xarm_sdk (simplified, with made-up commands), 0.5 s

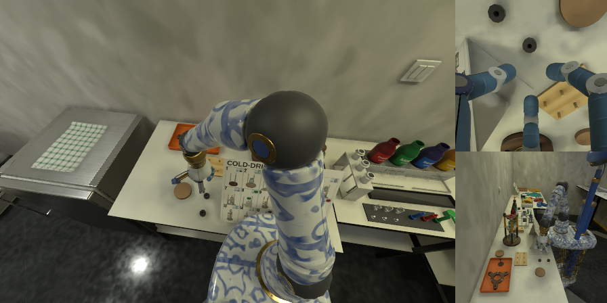R 311 305 147, 0 -1 -100, 97 26 0, 38, tips 0 -27 146, 24 13 147, -23 14 147. Base. Head 8 53. Camera 13 161 776, 59 8 -80, 14 -99 0
arm.set_servo_cartesian([311.1, 304.6, 147.1, -179.9, 0.4, 105.0])
arm.set_gripper_position(228)
arm.move_thumb(0.0, -26.9, 146.2)
arm.move_index(23.7, 13.0, 146.5)
arm.move_middle(-23.5, 13.6, 146.7)
base.move(0.0, 0.0, 0.0)
head.move(8.0, 53.1)

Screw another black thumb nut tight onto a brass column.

arm.set_servo_cartesian([312.5, 305.6, 48.3, -180.1, 0.2, 104.9])
arm.set_gripper_position(229)
arm.move_thumb(0.0, -26.7, 146.3)
arm.move_index(23.4, 13.0, 146.4)
arm.move_middle(-23.4, 13.5, 146.7)
base.move(0.0, -0.1, 0.0)
